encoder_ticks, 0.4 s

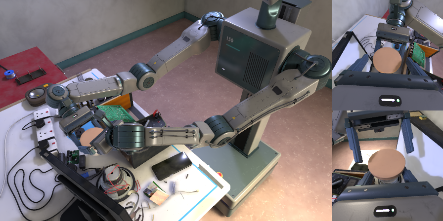R joints 72 5 34 65 -107 99, 801 -129 222, -9 86 -50, 99 10 0, 75. L joints 66 -16 55 40 -90 -50, 796 -105 268, 21 -79 -57, -97 -25 0, 110. Torso joints 610. Camera 960 447 928, -46 -53 -72, -75 66 -1
2863,2109,2438,2783,835,3173,75,2800,1861,2675,2502,1025,1480,110,610

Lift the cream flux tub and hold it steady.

2863,2110,2441,2785,834,3175,66,2795,1853,2662,2495,1042,1470,110,610
